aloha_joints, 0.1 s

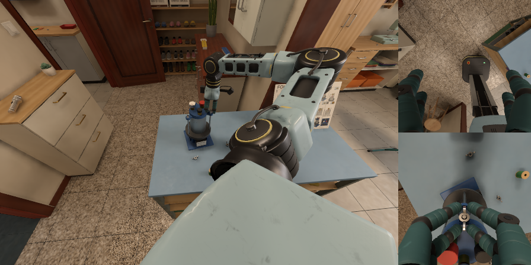R joints 52 107 -63 105 98 -78 -113, 335 -536 252, 0 0 -100, -39 92 0, 6, tips 18 -11 131, 19 11 131, -19 10 131, -19 -12 130. L joints 153 30 -127 82 -40 101 -51, 441 182 560, 0 0 -100, 0 -100 0, 112, tips 19 66 131, 19 -66 131, -19 -66 131, -19 66 131. Torso joints 799. Base. Head -57 50. Camera 95 -66 695, 35 -54 -77, -83 -55 0
[2.677, 0.520, -2.224, 1.430, -0.691, 1.760, -0.897, 1.00, 0.019, 0.066, 0.131, 0.019, -0.066, 0.131, -0.019, -0.066, 0.131, -0.019, 0.066, 0.131, 0.915, 1.864, -1.100, 1.829, 1.705, -1.368, -1.973, 0.06, 0.018, -0.011, 0.131, 0.019, 0.011, 0.131, -0.019, 0.010, 0.131, -0.019, -0.012, 0.130, 0.799, 0.000, 0.000, 0.000, -0.988, 0.870]

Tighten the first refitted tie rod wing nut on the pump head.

[2.677, 0.520, -2.223, 1.430, -0.691, 1.760, -0.897, 1.00, 0.019, 0.066, 0.131, 0.019, -0.066, 0.131, -0.019, -0.066, 0.131, -0.019, 0.066, 0.131, 0.924, 1.889, -1.121, 1.835, 1.732, -1.326, -1.997, 0.06, 0.018, -0.011, 0.131, 0.019, 0.011, 0.131, -0.019, 0.010, 0.131, -0.019, -0.013, 0.131, 0.799, 0.000, 0.000, -0.001, -0.988, 0.870]
